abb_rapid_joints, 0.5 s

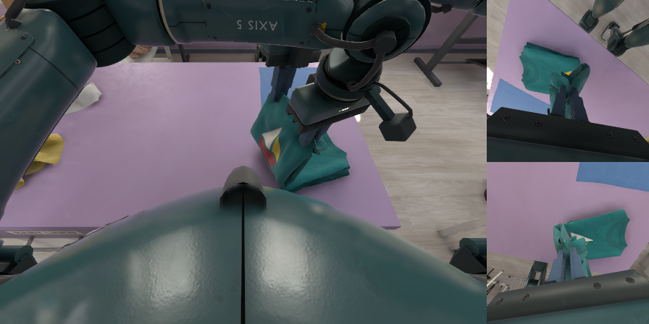R joints 104 27 -99 90 -68 87 39, 461 -78 1023, -13 9 -99, 36 -92 -13, 10. L joints 98 -7 -86 95 -90 94 -57, 337 -123 1024, 14 1 -99, -36 93 -4, 9. Torso joints 396. Base. Head 0 57. Camera 99 0 1310, 54 0 -84, 0 -100 0
T_ROB_R: MoveAbsJ [104.1,26.8,-99.2,89.6,-68.3,86.5,39.1], vmax, fine, tool0;
T_ROB_R: g_MoveTo 9.8;
T_ROB_L: MoveAbsJ [97.8,-6.8,-85.9,94.9,-89.6,94.4,-56.8], vmax, fine, tool0;
T_ROB_L: g_MoveTo 9.5;
Set_torso [396.2];
Set_base [0.0,0.0,0.0];
Set_head [-0.1,57.3];

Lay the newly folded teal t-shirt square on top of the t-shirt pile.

T_ROB_R: MoveAbsJ [102.0,27.8,-100.3,90.0,-70.3,84.6,38.0], vmax, fine, tool0;
T_ROB_R: g_MoveTo 6.0;
T_ROB_L: MoveAbsJ [95.8,-7.7,-88.2,93.8,-91.9,92.0,-56.9], vmax, fine, tool0;
T_ROB_L: g_MoveTo 4.9;
